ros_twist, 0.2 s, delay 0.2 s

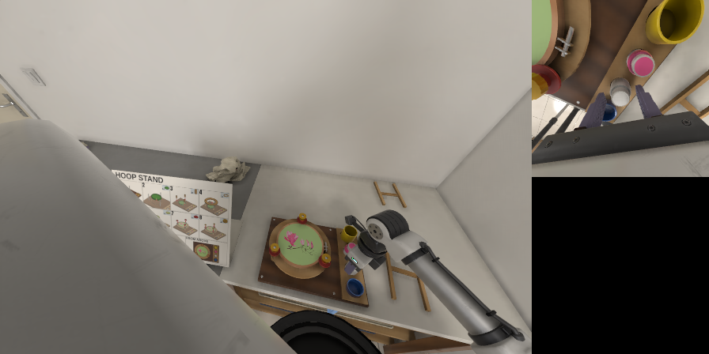R 589 -37 59, 0 -1 -100, 94 -33 1, 52. Base. Camera 236 51 651, 58 45 -68, 61 -79 0

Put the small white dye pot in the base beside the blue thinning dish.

twist: {linear: {x: 0.000, y: -0.001, z: 0.193}, angular: {x: 0.00, y: 0.00, z: 0.00}}
gripper: {position: 0.080}
cmd_vel: {linear: {x: 0.000, y: 0.000}, angular: {z: 0.00}}
